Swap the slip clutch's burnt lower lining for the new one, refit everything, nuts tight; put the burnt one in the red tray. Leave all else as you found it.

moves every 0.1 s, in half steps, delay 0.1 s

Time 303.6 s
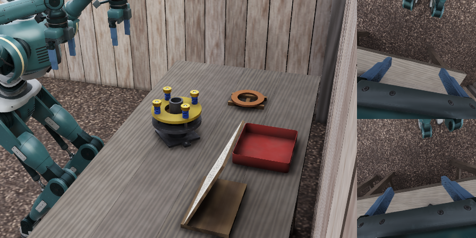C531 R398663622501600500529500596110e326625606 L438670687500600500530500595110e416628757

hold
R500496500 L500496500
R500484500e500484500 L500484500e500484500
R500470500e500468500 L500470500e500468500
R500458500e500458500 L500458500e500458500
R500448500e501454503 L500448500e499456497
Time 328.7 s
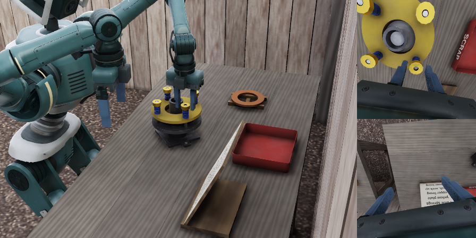C531 R458642495500600500517500599110e390608472 L500690583500600500591500459041e487604650

L499500502500548500500
L500502500500590500500
L502502501500610500500
L502500501500614500500
L499500502501616498500
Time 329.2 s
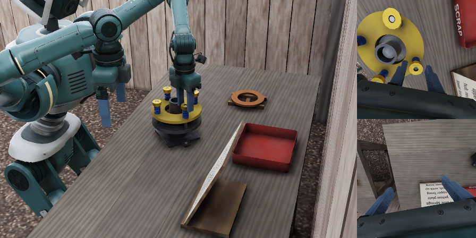C531 R458642495500600500517500599110e390608472 L500690583500600499548499412041e490608653

L500502500501614498500e512522508
L500502500500614500500
L500500500502614501500
L500500500501614498500
L500500500500614500500e508520506
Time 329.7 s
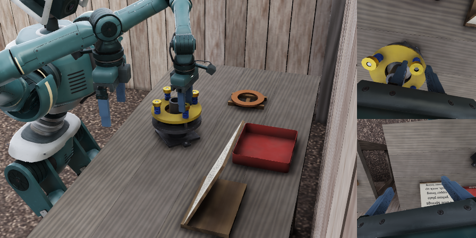C531 R458642495500600500517500599110e390608472 L500690583500600500447500415041e493615656

L500500500500614500500
L500500500500614500500
L500500500500614500500
L500500500501614498500e505514503
L500500500501614498500
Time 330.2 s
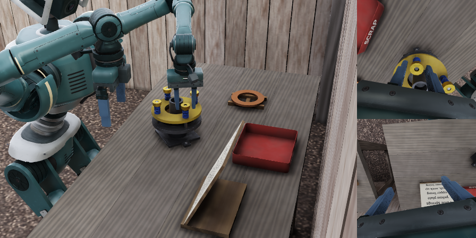C531 R458642495500600500517500599110e390608472 L500690583500600500401500515041e496622658

L498500499500614500500
L500502500500614500500
L502502501500614500500e503512502
L500500500502614501500
L500498500501614498500
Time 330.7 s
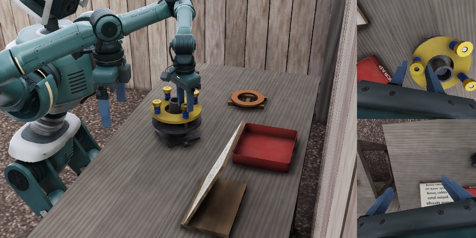C531 R458642495500600500517500599110e390608472 L500690583500600499455500589041e497626659

L498500499501614498500
L500500500500614500500e503512502
L500500500500616500500
L500500500500614500500
L500502500503614499500
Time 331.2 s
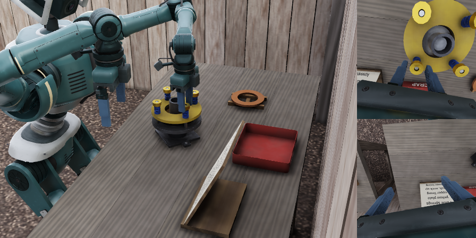C531 R458641495500600500517500599110e390608472 L500690583500600499556501583041e498630659

L500502500501606498481e502508501
L500500500500568500500
L500500500500526500500
L500500500
hold
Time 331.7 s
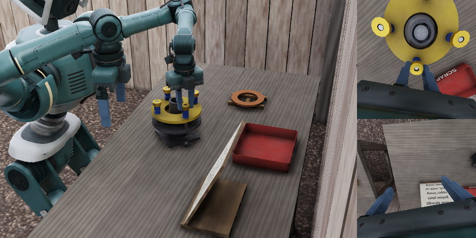C531 R458642495500600500517500599110e390608472 L500690583500600499594500535027e499632659

hold
L500500500500492500493
L500500500500452500504
L500500500500410500500
L500500500500390500500e497486498
L500500500500386500500
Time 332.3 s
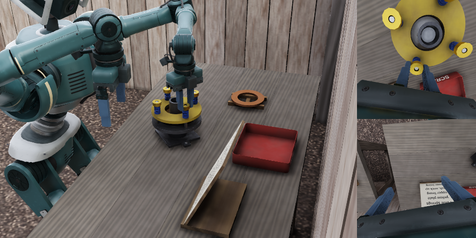C531 R458642495500600500517500599110e390608472 L500690583500600500577500564027e499631659

L500500500499384502500
L500500500499386502500e496484499
L500500500500386500500
L500500500498386499500
L500500500497386501500
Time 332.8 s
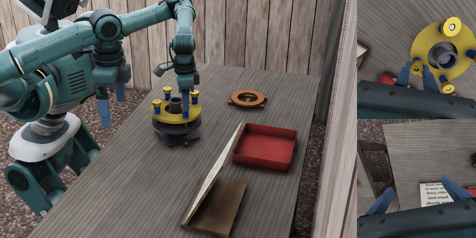C531 R458642495500600500517500599110e390608472 L500690583500600500482500598027e498627658

L500500500498386499500e494480498
L500500500498386499500
L501500498498386499500
L501500498498386499500e493480496
L501500498498386499500
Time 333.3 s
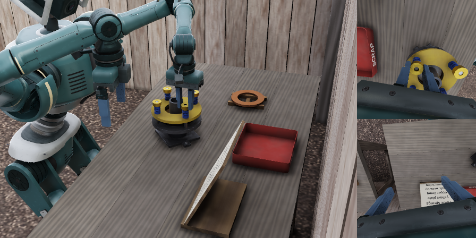C531 R458641495500600500517500599110e390608472 L500690583500600500403500522027e496622658

L501500498498386499500
L501500498498384499500e492478494
L501500498498384499500
L501498498498386499500
L501498498498388499500e489476495
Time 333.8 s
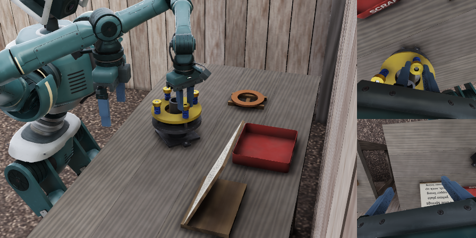C531 R458641495500600500517500599110e390608472 L500690583500600500426500433027e494617657

L501498498498386499500
L501498498498386499500
L503498499498384499500e485470490
L503498499498386499500
L503498499498386499500
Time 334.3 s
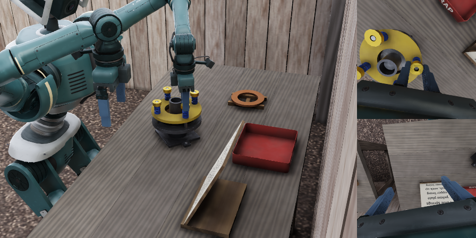C531 R458641495500600500517500599110e390608472 L500690583500600500521500402027e491611654

L503498499498386499500
L503498499498392499500
L503498499498432499500
hold
hold
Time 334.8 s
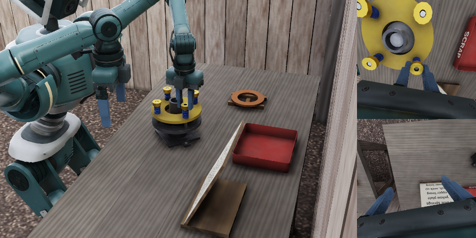C531 R458642495500600500517500599110e390608472 L500690583500600500591500458027e488605652

hold
L500500500500500500500
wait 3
L500500500500500500514
hold
hold
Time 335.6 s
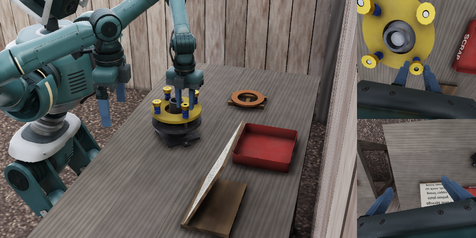C531 R458642495500600500517500599110e390608472 L500690583500600500591500460037e488605652

hold
L500500500500518500500
L500500500498562499500
L502500501498598499500
L502500501501612498500
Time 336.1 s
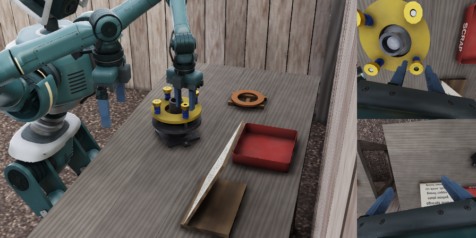C531 R458642495500600500517500599110e390608472 L500690583500600499576500435041e489606653

L500500500501614498500
L500500500501614498500e512522508
L500500500500616500500
L500500500500616500500
L500500500501614498500
